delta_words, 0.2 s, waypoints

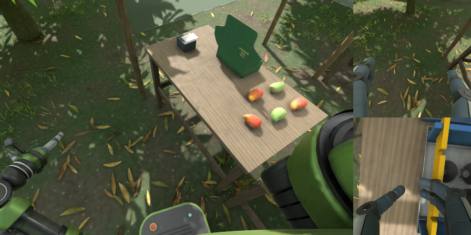R 902 687 258, 16 96 -24, -74 -5 -67, 25, tips 0 -21 145, 12 21 147, -12 20 147. L -491 564 248, -48 57 66, 81 0 58, 126, tips 0 75 145, 12 -74 147, -12 -74 147. Base. Head -16 57. Camera 808, 0 84 55, 100 0 0

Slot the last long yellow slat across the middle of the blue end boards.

R right 2 up 3 away 3 tipnear 1 ccw 1 tipright 1 close 1t500500500i500500500m500500500 L near 1 B500500500
